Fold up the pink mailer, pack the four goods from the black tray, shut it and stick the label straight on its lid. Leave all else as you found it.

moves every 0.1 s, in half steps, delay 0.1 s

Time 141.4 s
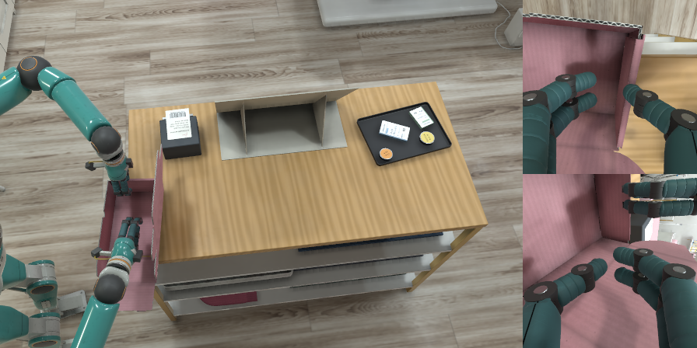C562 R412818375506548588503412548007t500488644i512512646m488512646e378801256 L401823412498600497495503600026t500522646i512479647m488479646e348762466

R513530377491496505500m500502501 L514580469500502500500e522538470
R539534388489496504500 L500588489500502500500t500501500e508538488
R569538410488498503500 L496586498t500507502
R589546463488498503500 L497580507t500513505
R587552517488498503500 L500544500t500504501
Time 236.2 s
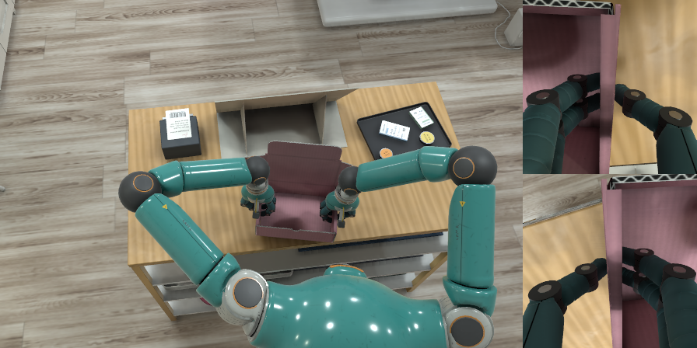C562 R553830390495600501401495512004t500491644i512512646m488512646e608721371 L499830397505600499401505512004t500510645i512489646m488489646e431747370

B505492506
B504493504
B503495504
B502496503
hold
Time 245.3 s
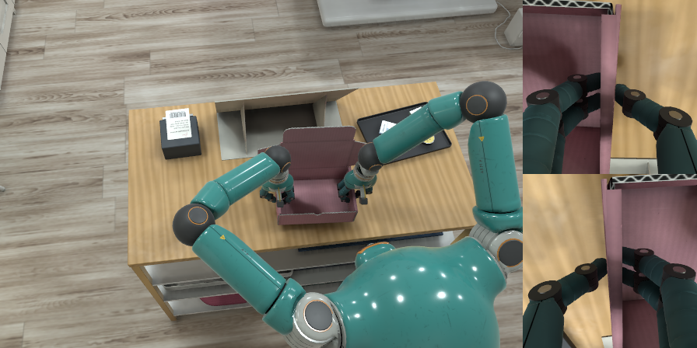C562 R567831406495600500400495498004t500491644i512512646m488512646e619715407 L513830405505600500400505498004t500510645i512489646m488489646e461751352

R503498499 L504498502
hold
hold
hold
R504500511500492500500 L504500495500492500500t500480489i500515493
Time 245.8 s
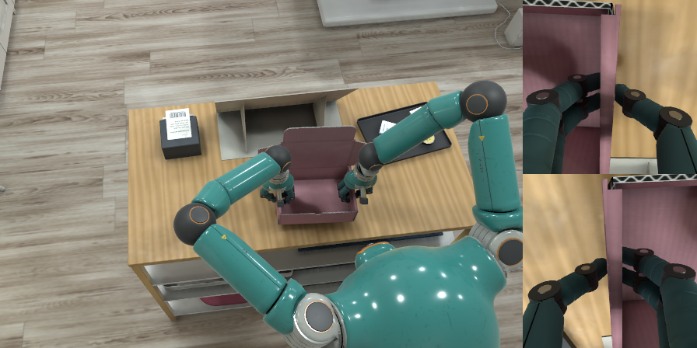C562 R567830406495600500400495497004t500491644i512512646m488512646e619715407 L513830405505600500400505498004t500510645i512489646m488489646e462750352

R505502522500484500500e528522521 L508502493500484500500
R508508536500474500500e538540532 L514506489500476500500
R509512548500468500500e545548536 L520510485500468500500
R507516547500468500500e542552534 L522516486500466500500
R506518540500472500500 L519518487500472500500
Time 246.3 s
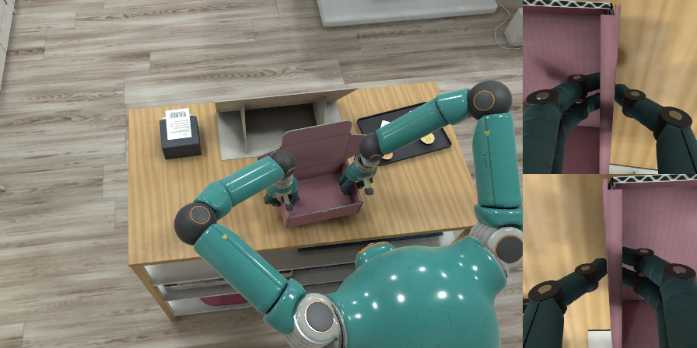C562 R569832415495600498403495477004t500491644i512512646m488512646e627722413 L516832402505600501403505477004t500510645i512489646m488489646e462750352

R503520528500480500500 L513520490500480500500
R500522515501488498500 L507522494500488500500
R499518506 L501518498
R500512500 L500512500
L500506500
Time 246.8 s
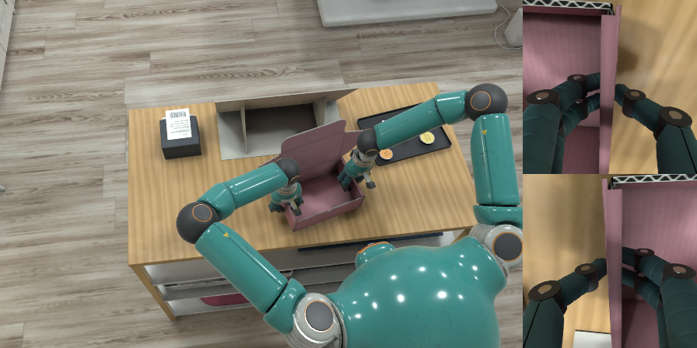C562 R570837420496600498407495464004t500491644i512512646m488512646e629730418 L519837401505600501407505465004t500510645i512489646m488489647e463753354

hold
R500500500
hold
Rt500513494i500488495m500488495 Lt500485493i500512496m500513495
Rt500504498i500496498m500496498 Lt500495498i500504499m500504499
Rt500499500i500501500m500501500 Lt500501500i500499500m500499500
Rt500498500i500502500m500502500 Lt500502500i500498500m500498500
Rt500497500i500503500m500503500 Lt500503500i500497500m500497500
Rt500496500i500504500m500504500 Lt500504500i500496500m500496500
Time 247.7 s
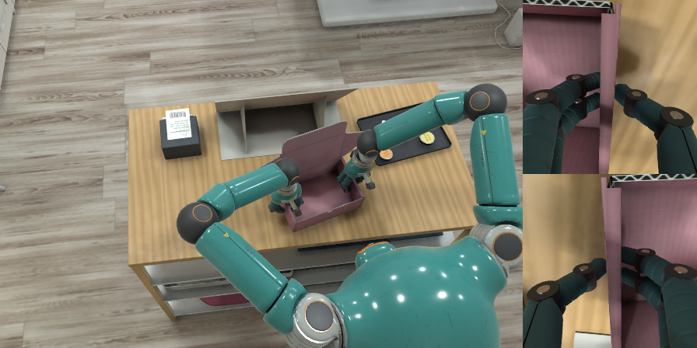C562 R570838420496600498407495464007t500489645i512514646m488514646e629730418 L519837401505600501407505465007t500512645i512487647m488487647e463753354

Rt500485500i500512500m500512500 Lt500510500i500492500m500491500
Rt500478500i500519500m500520500 Lm500493500
Rt500473501i500525501m500526501 Li500496500
Rt500476500i500522500m500523500 Lm500499500
Rm500514500
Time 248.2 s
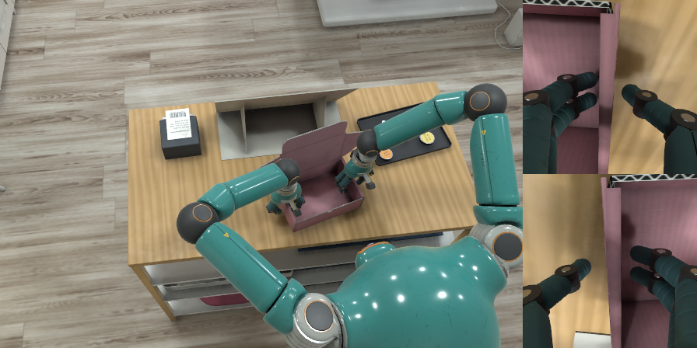C562 R570838420496600498407495464046t500468645i512532647m488532646e629730418 L519837401505600501407505465025t500521645i512479647m488479647e463753354

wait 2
Rm500501500
Ri500501500
hold
R500498500 L500498500
hold
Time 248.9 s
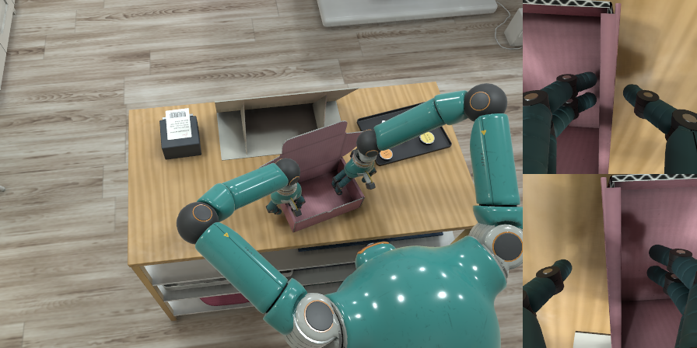C562 R570838420496600498407495464076t500453645i512546647m488546646e629730418 L519837401505600501407505465026t500522645i512479647m488479647e463753354

R500498500 L500498500
hold
R500496500 L500494500
R500480500500498500500 L500478500503502499500
R500462500500496500500 L498460499506506496500
R501448498500496500500 L496444498510510493500
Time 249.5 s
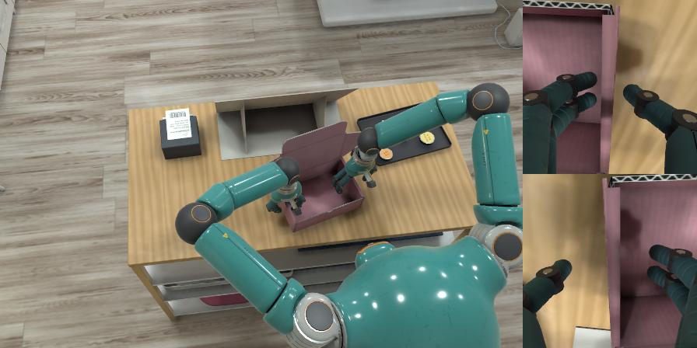C562 R570834420496600498407495463076t500453645i512546647m488546646e630729417 L519834401506600503406506466026t500522645i512479647m488479647e463752353

R506440501500494500500e527468484 L494436495512512492500
R525440509500486500500 L471440481518518488500
R547446517501478498500 L447448466523526482500
R573468524501472498500 L434454442528532477500
R589488536501466498500e589508487 L433450424533534475500
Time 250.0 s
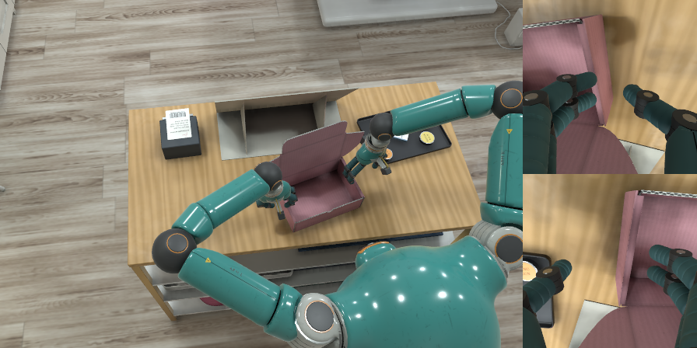C562 R577819423496600498413496451076t500453645i512546647m488546646e641723414 L511818396519597517404522485026t500522645i512479647m488479647e452746335

R592502554501464498500e577518489 L444444420532532477500e472484317
R582506572502462496500e564524494 L454440422529528480500
R566512588502462496500e536528503 L462446437523524482500
R550516599502464496500 L471462452517520486500
R543518605502466496500 L483480475510512493500
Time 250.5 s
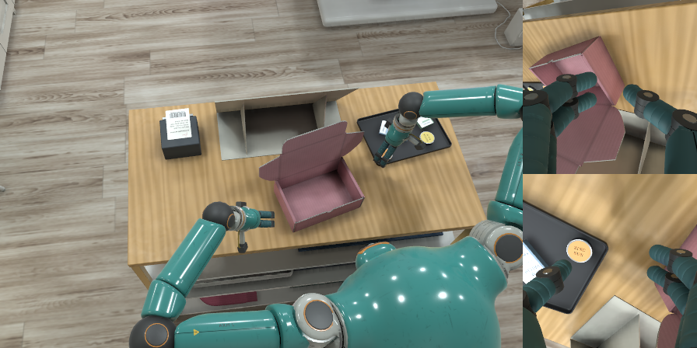C562 R599821441498600498434497425076t500453645i512546647m488546646e659728412 L498803376543584534410539518026t500522645i512479647m488479647e447743290

R541516604503466497500 L494492493
R541514599503466499500
R535512592503470499500e478528519
R529510577503474499500
R523508556503480499500
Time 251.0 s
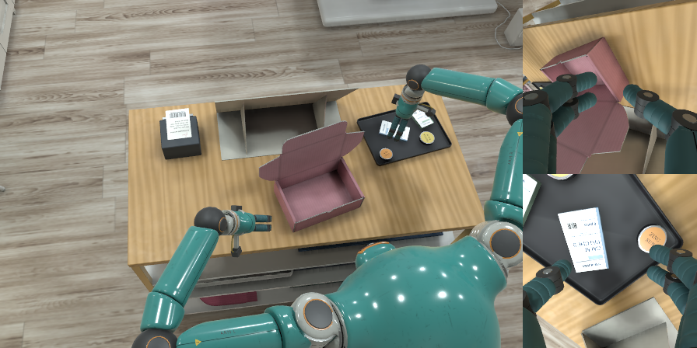C562 R609825468499600499459499409076t500453645i512546647m488546646e657738417 L497801375546582534411540523026t500522645i512479647m488479647e448742284

R514504533503490499500
hold
hold
hold
hold
